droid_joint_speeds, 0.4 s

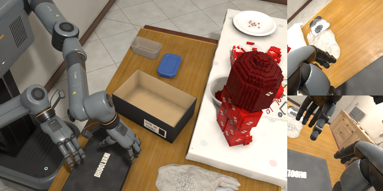R joints 28 80 -59 143 10 -90 106, 477 -255 172, 21 -12 -97, 84 -48 25, 96, tips 17 -13 122, 29 106 123, 6 107 125, -18 107 121. L joints 87 -13 -65 32 53 -75 63, 631 -208 173, -24 0 -97, -97 0 24, 96, tips 17 13 122, 29 -106 123, 6 -107 125, -18 -107 121. Torso joints 547. Camera 884 -712 1102, -20 63 -75, 95 32 1

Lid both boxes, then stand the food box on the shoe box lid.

[0.00, 0.00, 0.00, 0.00, 0.01, 0.00, 0.00, 0.00, 0.000, 0.000, 0.000, 0.000, 0.000, 0.000, 0.000, 0.000, 0.000, 0.000, 0.000, 0.000, 0.02, -0.01, -0.01, -0.03, 0.02, 0.01, -0.01, 0.00, 0.000, 0.000, 0.000, 0.000, 0.000, 0.000, 0.000, 0.000, 0.000, 0.000, 0.000, 0.000, -0.097]
